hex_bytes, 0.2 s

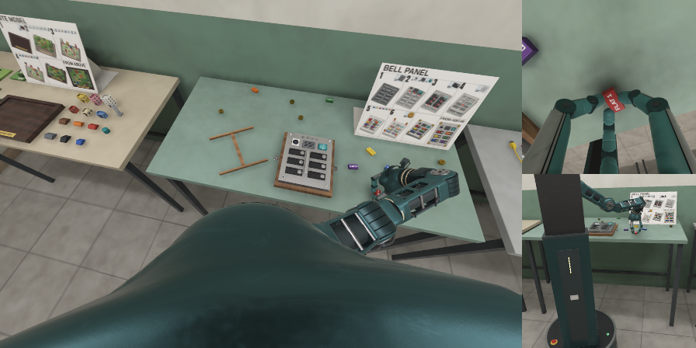R 455 692 281, 0 100 0, 40 0 -92, 22, tips 0 -17 153, 21 12 153, -14 8 153. Base. Head -7 62. Camera 1571, 0 88 47, 100 0 0

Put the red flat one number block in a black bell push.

7CF7B863D7DB8056A1F3A800800800800800800800800800800800800800800
